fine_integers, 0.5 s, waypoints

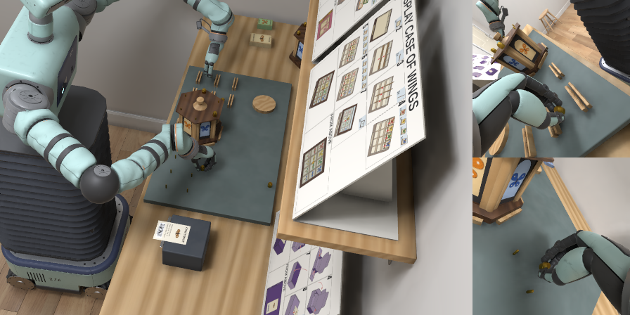R 541 -123 868, -1 1 -100, 90 43 0, 7, tips 13 28 105, 20 49 105, 5 47 106. L 506 307 870, 0 0 -100, 6 100 0, 8, tips 12 -27 105, 21 -48 106, 6 -47 105. Base. Camera 636 -1214 2199, 0 65 -76, 99 10 9
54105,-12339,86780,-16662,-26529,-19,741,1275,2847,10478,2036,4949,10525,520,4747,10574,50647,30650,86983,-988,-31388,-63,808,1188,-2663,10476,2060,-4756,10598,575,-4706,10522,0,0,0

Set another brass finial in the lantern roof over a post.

51265,-3982,97444,-16652,-26524,-5,0,1270,3273,10390,1960,4854,10556,489,4503,10484,47750,19024,97223,1172,-31347,-64,0,1385,-3068,10375,1932,-4464,10520,567,-4627,10483,2,0,4
